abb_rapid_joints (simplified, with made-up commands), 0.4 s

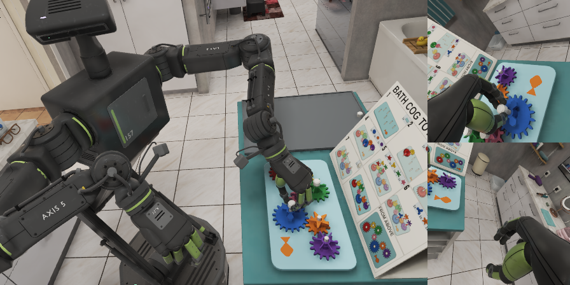R joints 99 72 -83 134 68 -86 68, 411 -268 181, -1 0 -100, 99 -13 -1, 45, tips 15 17 124, 24 76 125, 7 77 125, -10 40 66, -22 39 59. L joints 96 20 -104 93 60 -61 69, 556 5 83, 0 0 -100, -97 25 0, 11, tips 14 -33 124, 24 -59 125, 7 -60 125, -10 -43 56, -22 -41 51. Torso joints 399. Base. Camera 685 -500 738, -43 64 -64, 88 46 -12
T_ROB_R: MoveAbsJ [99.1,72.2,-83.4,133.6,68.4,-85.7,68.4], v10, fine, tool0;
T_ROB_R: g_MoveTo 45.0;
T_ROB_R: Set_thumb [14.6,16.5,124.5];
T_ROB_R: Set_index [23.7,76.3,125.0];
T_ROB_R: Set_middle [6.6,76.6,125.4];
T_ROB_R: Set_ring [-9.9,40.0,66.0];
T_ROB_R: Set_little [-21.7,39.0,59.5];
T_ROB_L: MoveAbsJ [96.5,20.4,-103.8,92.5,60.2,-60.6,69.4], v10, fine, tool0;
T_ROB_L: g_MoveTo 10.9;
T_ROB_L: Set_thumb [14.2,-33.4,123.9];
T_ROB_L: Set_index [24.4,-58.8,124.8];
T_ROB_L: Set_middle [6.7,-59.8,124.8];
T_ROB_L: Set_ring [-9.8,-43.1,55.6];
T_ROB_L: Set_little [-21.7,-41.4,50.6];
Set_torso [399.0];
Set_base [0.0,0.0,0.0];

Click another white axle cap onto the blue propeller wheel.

T_ROB_R: g_MoveTo 45.3;
T_ROB_R: Set_thumb [14.7,16.0,123.9];
T_ROB_R: Set_index [23.7,76.7,125.4];
T_ROB_R: Set_middle [6.6,77.4,125.4];
T_ROB_R: Set_ring [-10.0,40.0,65.9];
T_ROB_R: Set_little [-21.5,38.9,59.4];
T_ROB_L: MoveAbsJ [94.9,20.2,-104.4,92.3,58.3,-59.9,70.4], v40, fine, tool0;
T_ROB_L: g_MoveTo 0.0;
T_ROB_L: Set_thumb [15.3,-46.6,119.8];
T_ROB_L: Set_index [22.8,-51.8,122.3];
T_ROB_L: Set_middle [6.2,-52.9,122.0];
T_ROB_L: Set_ring [-10.0,-42.5,56.1];
T_ROB_L: Set_little [-21.3,-41.4,50.7];
Set_base [0.0,0.1,0.0];
